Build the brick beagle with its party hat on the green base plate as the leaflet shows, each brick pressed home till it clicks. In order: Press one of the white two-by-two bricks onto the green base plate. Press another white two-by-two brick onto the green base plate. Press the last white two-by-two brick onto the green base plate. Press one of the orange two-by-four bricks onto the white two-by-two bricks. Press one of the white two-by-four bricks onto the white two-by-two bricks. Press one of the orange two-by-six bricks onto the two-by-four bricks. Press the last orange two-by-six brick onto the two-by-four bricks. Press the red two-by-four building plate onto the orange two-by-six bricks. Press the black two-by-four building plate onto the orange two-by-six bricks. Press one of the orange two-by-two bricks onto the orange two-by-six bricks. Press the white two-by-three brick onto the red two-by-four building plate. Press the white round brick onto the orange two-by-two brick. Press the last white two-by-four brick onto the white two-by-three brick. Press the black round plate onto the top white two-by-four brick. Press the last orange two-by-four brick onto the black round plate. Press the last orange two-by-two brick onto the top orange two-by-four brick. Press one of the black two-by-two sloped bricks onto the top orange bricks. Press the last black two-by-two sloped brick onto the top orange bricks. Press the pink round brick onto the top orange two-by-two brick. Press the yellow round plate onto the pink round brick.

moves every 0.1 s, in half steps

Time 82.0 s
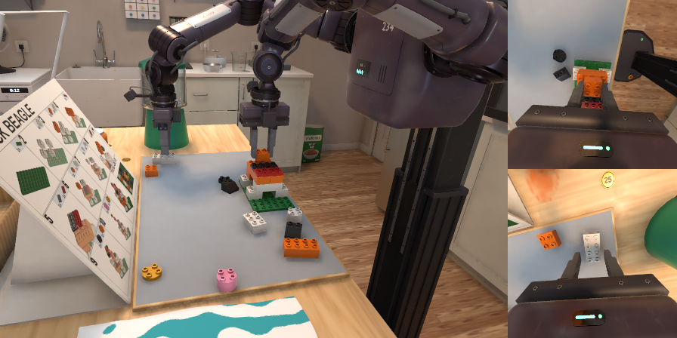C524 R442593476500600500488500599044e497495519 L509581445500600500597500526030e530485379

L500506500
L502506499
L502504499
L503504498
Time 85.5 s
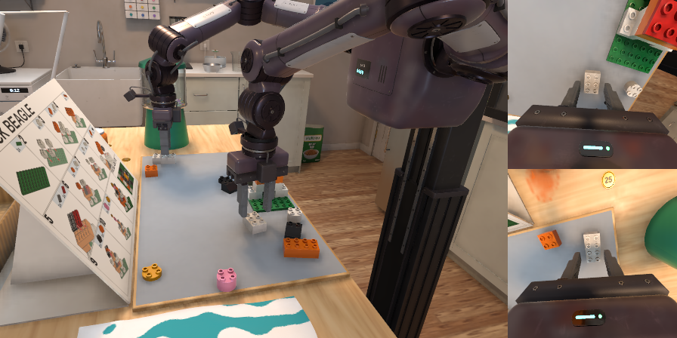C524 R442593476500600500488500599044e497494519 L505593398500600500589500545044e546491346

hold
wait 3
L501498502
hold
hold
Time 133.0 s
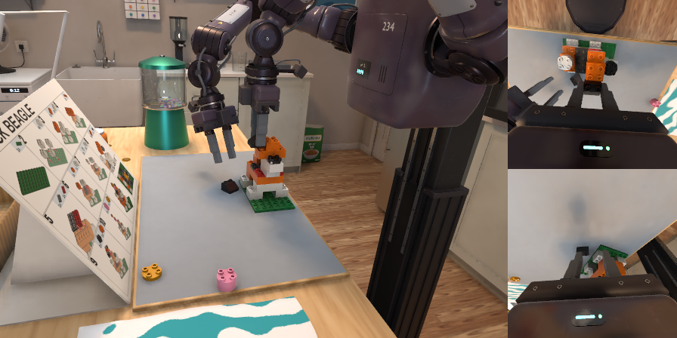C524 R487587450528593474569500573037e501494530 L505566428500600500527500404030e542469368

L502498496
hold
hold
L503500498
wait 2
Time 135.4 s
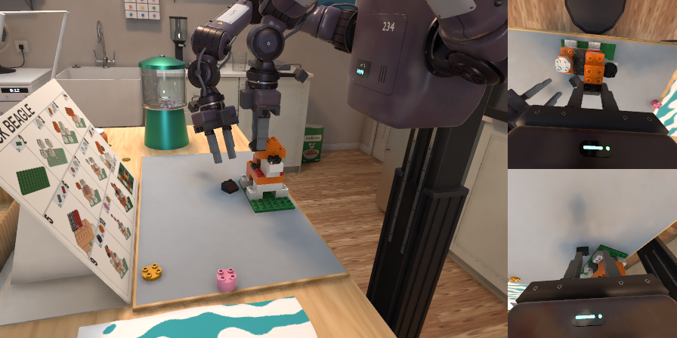C524 R487587450528593474568500573037e501494530 L506568427500600500526500404030e542470368

L503498498
hold
hold
R504498495 L502496499
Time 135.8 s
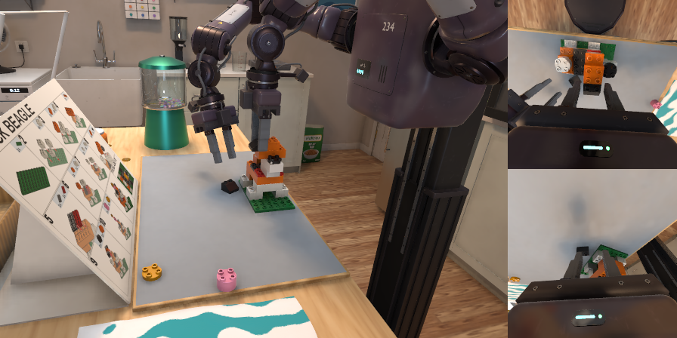C524 R487587450528593474569500573037e501494530 L506568427500600500526500404044e542470368

R508494482 L502480499
R513494463 L501462493500496500500
R517508449 L496462461500474500500
R518524446 L492474424500448500500
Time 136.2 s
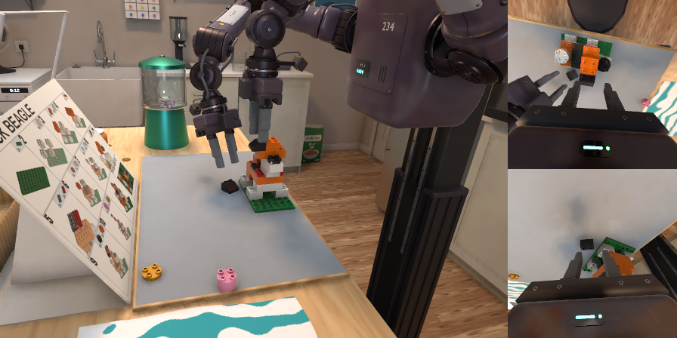C524 R489588442528593474568500573037e499495525 L505561422500600500540500408044e545467365

R512526461 L488500401502432499500e530514439
R505522481 L483522390500424500500e527524439
R503512494 L482536388500420500500e525534440
L484542392500420500500
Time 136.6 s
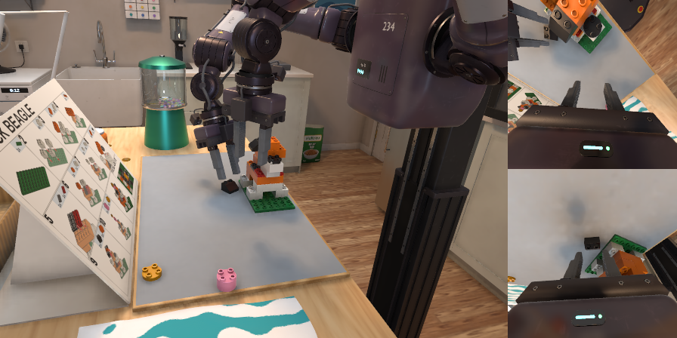C524 R490593437528593474569500573037e497498520 L501567397500600501584500446044e552472350

L484546392498422501500
L484548392498422501500
L483550393500422500500
L482554395500426500500e512538472
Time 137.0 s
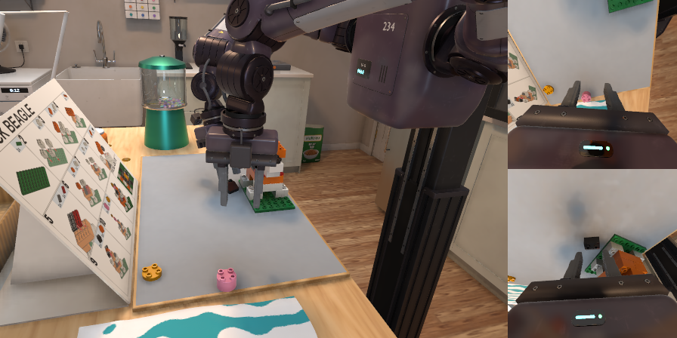C524 R490592437527593474569500573037e497498520 L497578373500600501600500503044e558482339

L485554405498434501500
L488552417498440501500
L492546438498454501500
R502498503 L494538457498468501500
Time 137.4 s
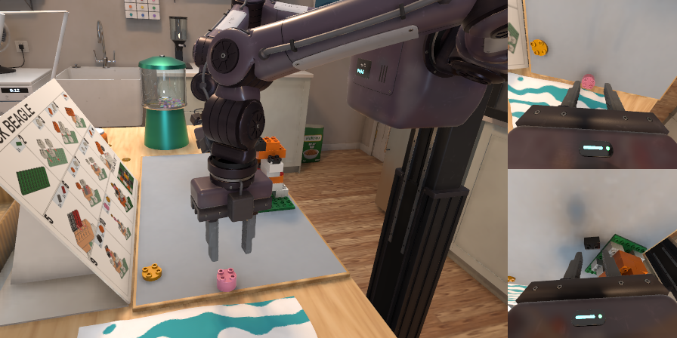C524 R490592437528593474569500573037e497498520 L494590356500600500590500543044e560490335

L498528476500482500500
L500518491500492500500
L500508500
hold
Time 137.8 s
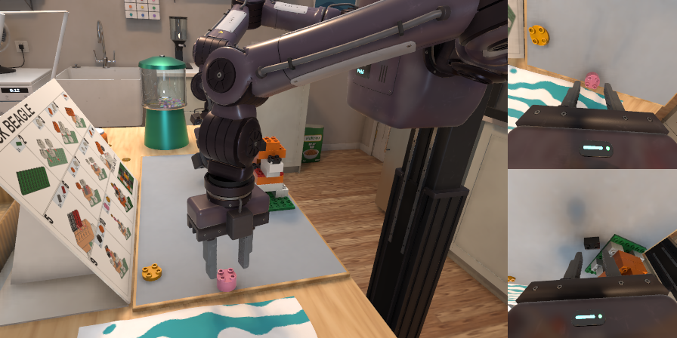C524 R490592437528593474569500573037e497498520 L494593354500600500588500548044e559493335

hold
hold
L503498501
hold
L502498503
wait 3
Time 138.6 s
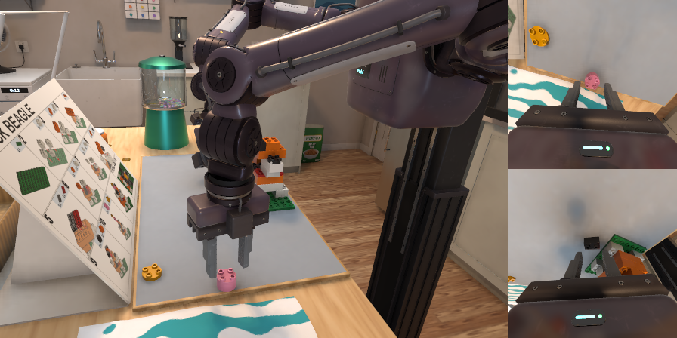C524 R490592437528593474569500573037e497498520 L494593354500600500588500548044e559493335

hold
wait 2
R501520502 L502498503
R501538502500502500500
R501534502
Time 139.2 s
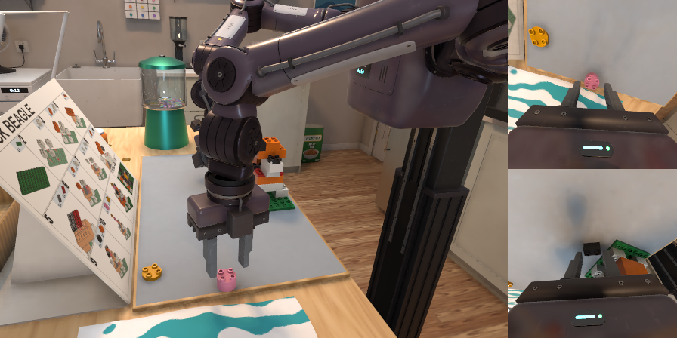C524 R490598437528593474569500572037e497500519 L494593354500600500588500548044e559493335

R501518502500502500463
hold
R504500502
hold
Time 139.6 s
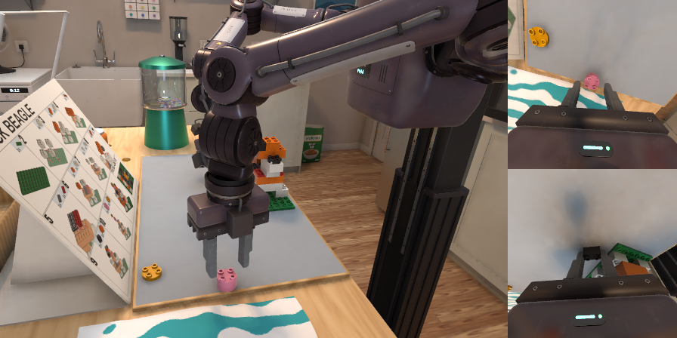C524 R490599437527593474569500572030e496502519 L494593354500600500588500548044e559493335

R501496502 L503498501
R501478502
R501452502
R505416502498496501500e509454504
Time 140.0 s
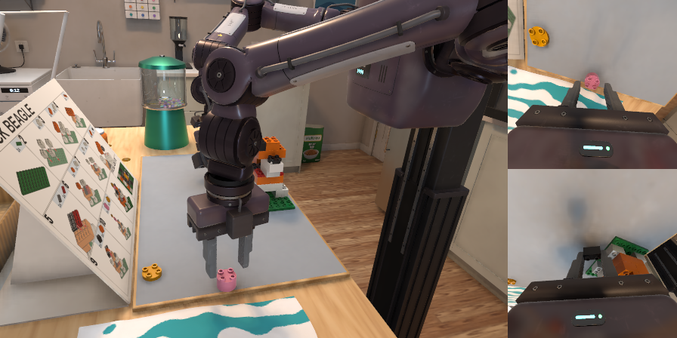C524 R490592437527593474569500572030e497499520 L494593354500600500588500548044e559493335

R510386501500492500500
R518372499500486500500
R528372496500476500500
R546382492502458499500
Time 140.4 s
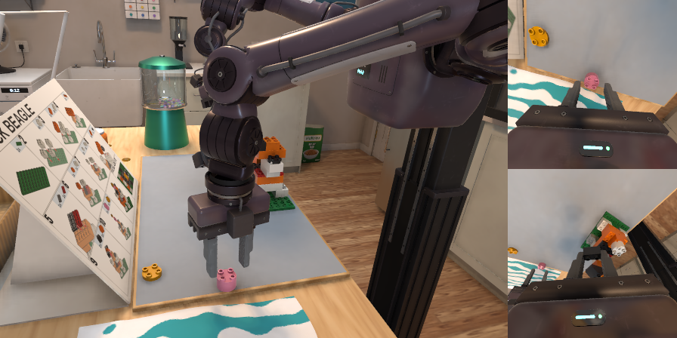C524 R494565437530593478558501582030e500485522 L494593354500600500588500548044e559493335

R565394489502442499500e520424450
R581428484502428499500
R588464485500418500500
R586504486499420498500
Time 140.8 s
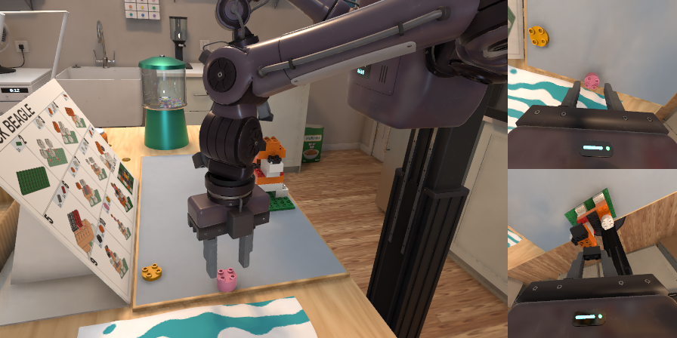C524 R511552433537593498506500600030e505471510 L494593354500600500588500548044e559493335

R574532488501430497500
R550550495500452500500
R529554498500472500500
R513544502
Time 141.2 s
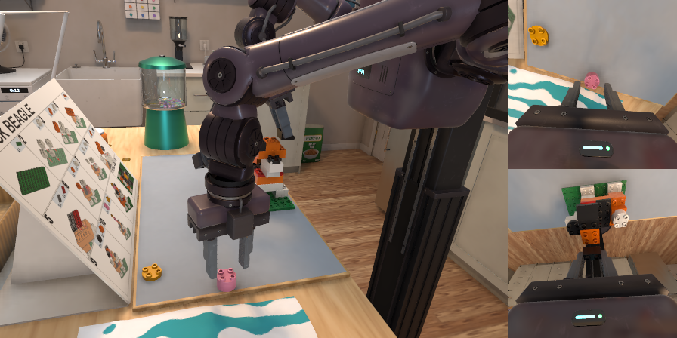C524 R521563431536593511473499596030e505471497 L494593354500600500588500548044e559493335

R504528502498498501500e497508490
R502512503498500501500
hold
hold
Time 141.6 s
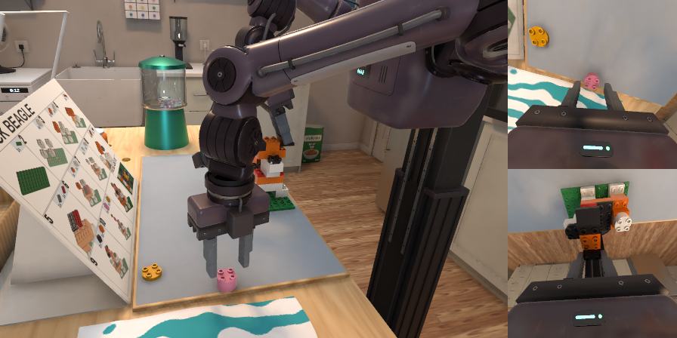C524 R521565431536593510473500596030e504472497 L494593354500600500588500548044e559493335

hold
hold
hold
hold
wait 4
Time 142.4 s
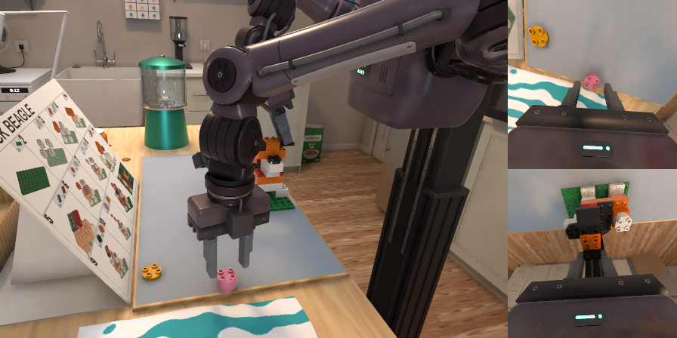C524 R521565431536593510473500596030e504472497 L494593354500600500588500548044e559493335

R499502503
R498506501
R499506503
R502504503
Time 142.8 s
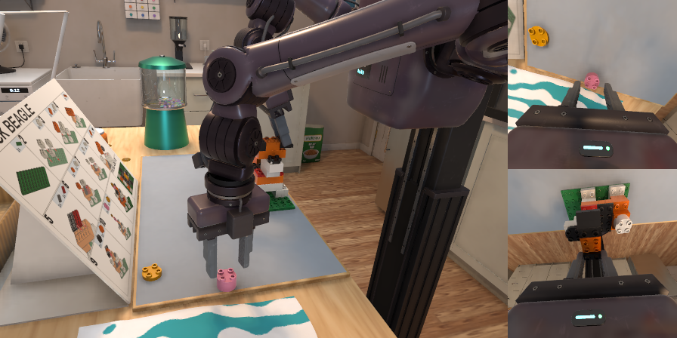C524 R520566431536593510473500596030e504473496 L494593354500600500588500548044e559493335

R502504503
R502504503
R501508502
R498512501
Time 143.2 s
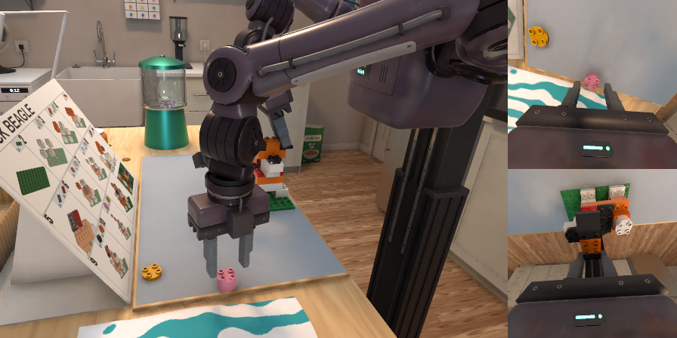C524 R520567431536593510473500596030e504473496 L494593354500600500588500548044e559493335

hold
hold
R501502502 L499518503500498500500
R503500501 L498536504500496500500e486528503
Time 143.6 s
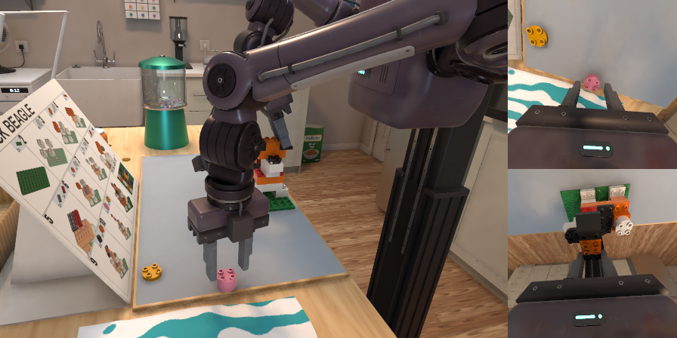C524 R520567431536593510473500596030e504474495 L494595354500600500587500549044e559494335

R503498501 L500532504e489528501
R503498501498500501510 L504518502498500501460
R504498502498500501508 L504506502498500501460
L504498502500500500460
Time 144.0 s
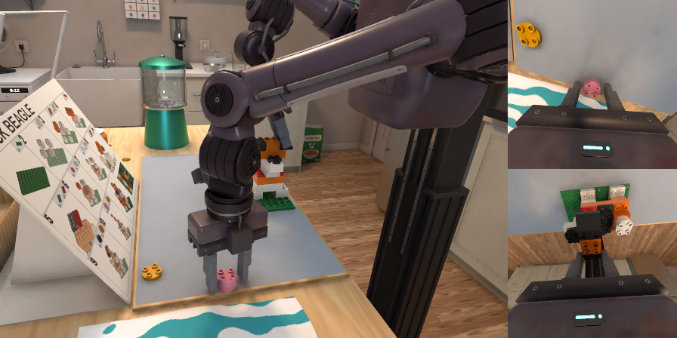C524 R521567431536593510473500596040e504474496 L494600354500600500587500549042e558497335

L501496502
L501498502500500500465
hold
R501496502 L502496503
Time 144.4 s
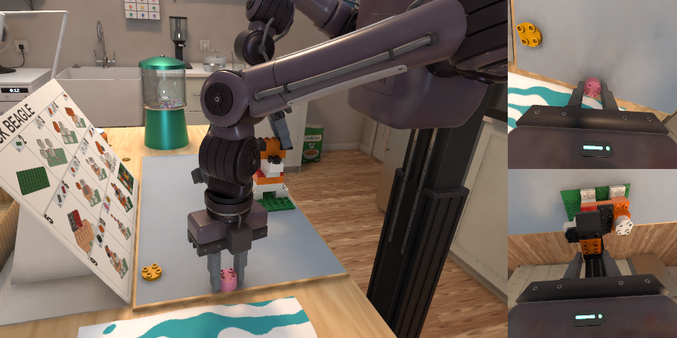C524 R520567431536593510473500596038e504474496 L494600354500600500587500549030e558497335

R501482502 L503480510
R498464508 L506460519
R483452535498500508500 L514440545
R469452566495500515500 L521426573
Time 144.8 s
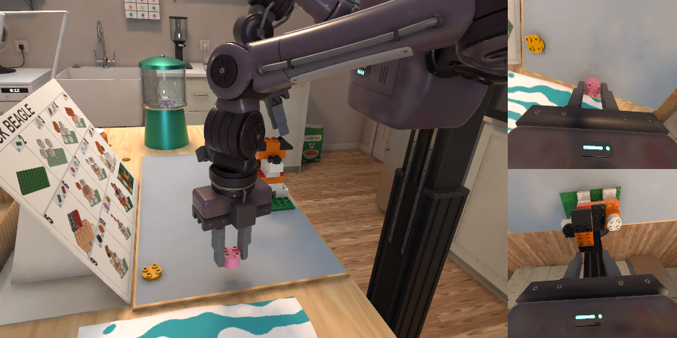C524 R517559435532594509473500596038e506470500 L495590361500600500587500549030e559494334

R453470591493500520500 L526424594
R444494603495500524500 L528428602500498500500e484456525
R441510603495500524500 L527436604e481448531
R442518597493500525500 L527440604e475446542
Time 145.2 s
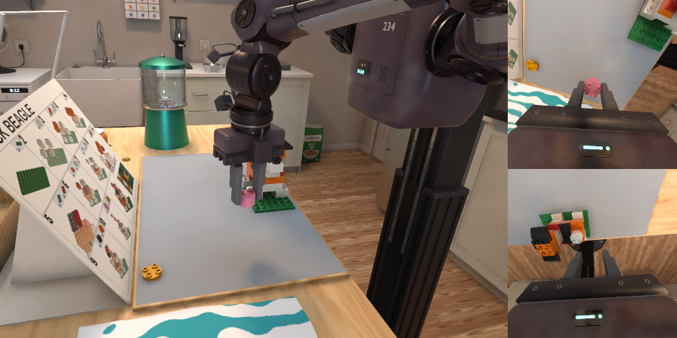C524 R505559457516599504473501596038e510466522 L501575383499600500586501550030e558485338

R449524589495500524500 L530446605e474448547
R457526578497500520500 L531448607e473446554
R467528560497500515500 L533452607e473448561
R476528543497500511500 L532456608e470462561
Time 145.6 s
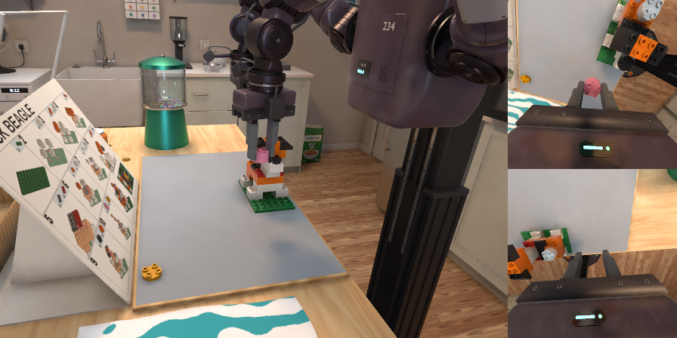C524 R496565473502600500473501596038e515470538 L507564407499600500586501550030e552473350

R487522526499500507500 L530464601e468478557
R494516510 L526472591e469486554
L523484572502498499500e472492548
L518496556
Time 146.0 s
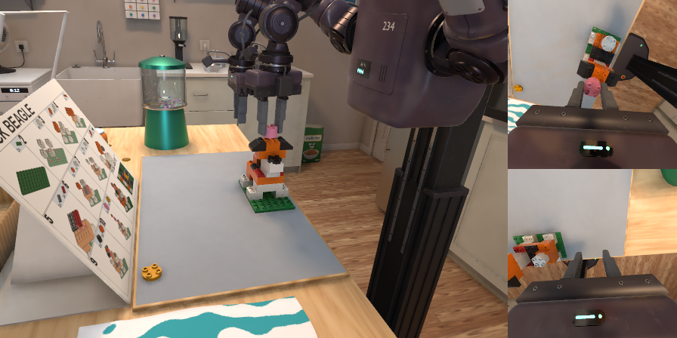C524 R494568475500600500473500596038e515472541 L512559426500600500586500551030e546468361

L513506534
L507510517
L505506504
hold
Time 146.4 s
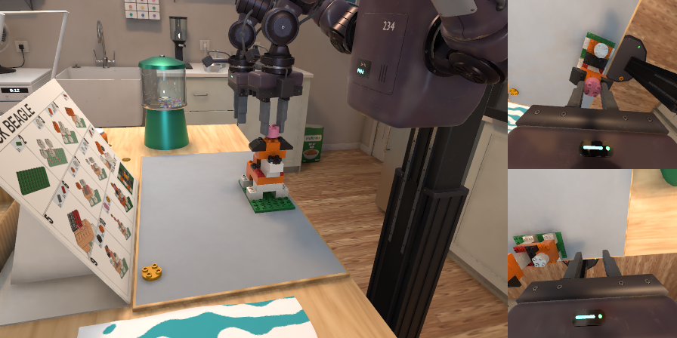C524 R494568475500600500473500596038e515472541 L513561430500600500586500551030e543469365

L503500498
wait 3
R503500498
L502500496
hold
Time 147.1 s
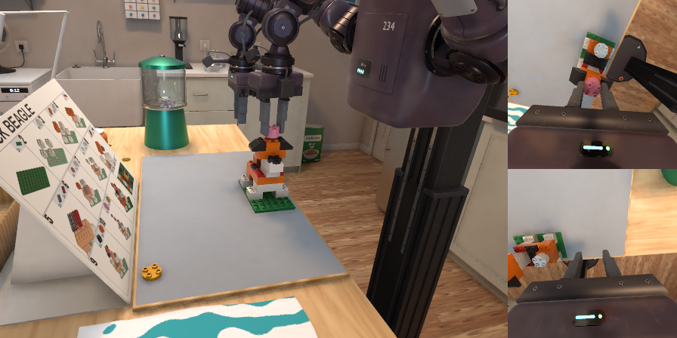C524 R494568475500600500473500596038e515472541 L513561429500600500586500551030e543469365

hold
hold
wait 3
L502502496
L502506496
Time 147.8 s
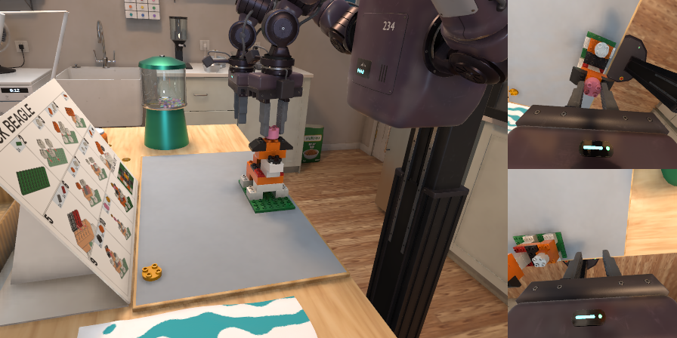C524 R494568475500600500473500596038e515472541 L513562429500600500586500551030e543469364

L502506496
L503504498
L503502498
L503504498
L502508499
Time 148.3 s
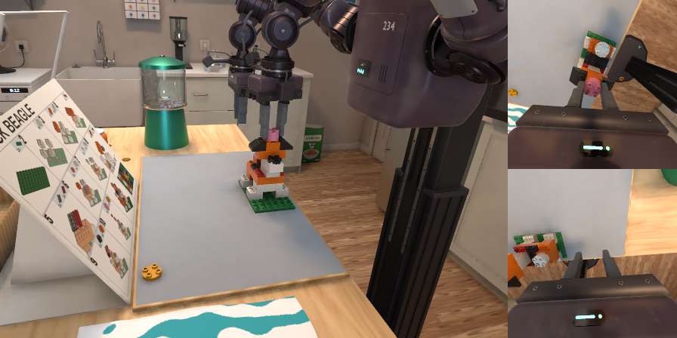C524 R494568475500600500473500596038e515472541 L513562429500600500586500551030e543470364

L503512498
L503512498
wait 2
L503504498
L503500498500500500514
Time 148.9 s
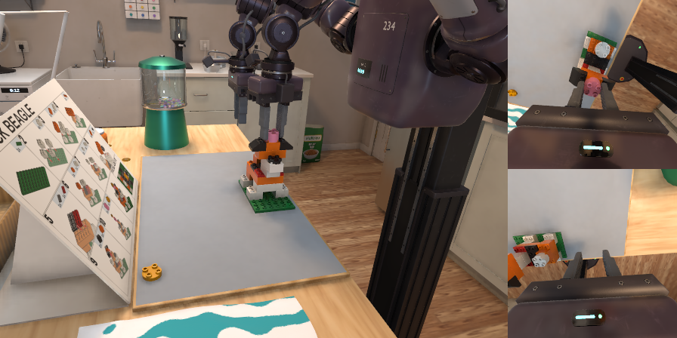C524 R494568475500600500473500596038e515472541 L513563429500600500586500551030e543471364

L503498498
hold
hold
R503498498
hold
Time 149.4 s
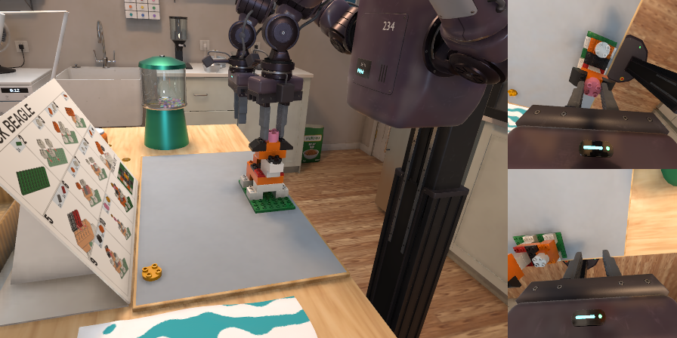C524 R494568475500600500473500596038e515472541 L513563429500600500586500551030e543471364

hold
hold
L502496499
L502480499
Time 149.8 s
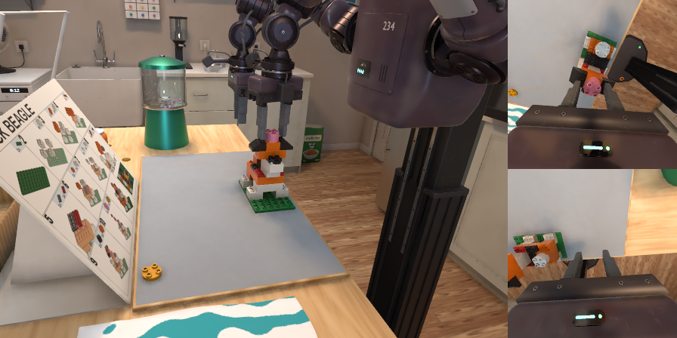C524 R494568475500600500473500596038e515472541 L513562429500600500586500551044e543470364

L499464494500498500500e514480501
L483458470500482500500e529466495
L462466441500466500500e531476482
L445492419500454500500e518502471
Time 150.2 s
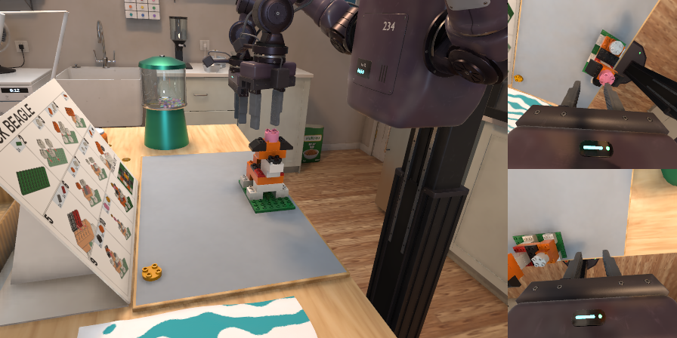C524 R494568475500600500473500596038e515472541 L507555420500600500576500565044e549465362

L435520406500448500500e503524469
L434536404500446500500e495534471
L435542406500446500500e492536477
L436544408500446500500e487536482
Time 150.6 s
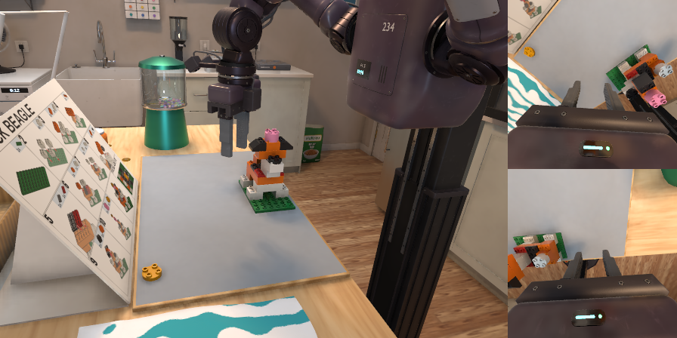C524 R494568475500600500473500596038e515472541 L493562402501600500547499588044e549471355

L437546409498446501500e482538489
L438550411498448501500e478542494
L438552411499448503500e475552496
L438554411499448503500e472558500
